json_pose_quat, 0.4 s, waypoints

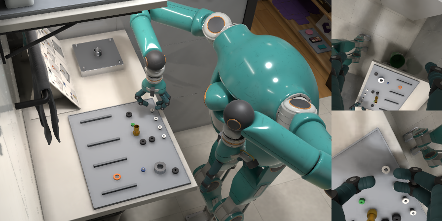R 303 -208 43, -1 0 -100, -85 53 0, 26, tips 0 -26 130, 12 18 131, -12 18 131. L 339 320 320, -1 0 -100, 96 26 -1, 126, tips 0 75 145, 12 -74 147, -12 -74 147. Base. Camera 848 885 1350, -33 -59 -74, -90 42 6
{"right": {"position": [0.303, -0.208, 0.043], "rotation": [0.005, 0.482, -0.876, 0.000], "gripper": 0.026, "thumb": [0.000, -0.026, 0.130], "index": [0.012, 0.018, 0.131], "middle": [-0.012, 0.018, 0.131]}, "left": {"position": [0.339, 0.320, 0.320], "rotation": [0.006, -0.607, -0.795, 0.002], "gripper": 0.126, "thumb": [0.000, 0.075, 0.145], "index": [0.012, -0.074, 0.147], "middle": [-0.012, -0.074, 0.147]}, "base": [0.000, 0.000, 0.000]}

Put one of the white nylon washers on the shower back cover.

{"right": {"position": [0.304, -0.209, 0.037], "rotation": [0.005, 0.481, -0.877, -0.002], "gripper": 0.019, "thumb": [0.000, -0.019, 0.130], "index": [0.012, 0.016, 0.130], "middle": [-0.012, 0.016, 0.130]}, "left": {"position": [0.339, 0.320, 0.319], "rotation": [0.008, -0.609, -0.793, 0.002]}}
